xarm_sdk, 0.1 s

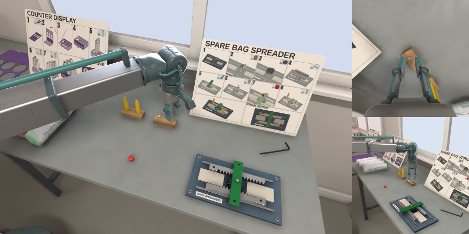R 652 -571 68, 0 0 -100, -85 52 0, 23. Base. Camera 178 -721 617, 64 18 -75, 29 -96 2
arm.set_servo_cartesian([652.3, -570.9, 68.0, -180.0, -0.2, -121.4])
arm.set_gripper_position(207)
base.move(0.0, 0.0, 0.0)

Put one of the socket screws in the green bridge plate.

arm.set_servo_cartesian([654.7, -567.4, 58.3, -179.9, 0.2, -120.4])
base.move(0.0, -0.1, 0.0)
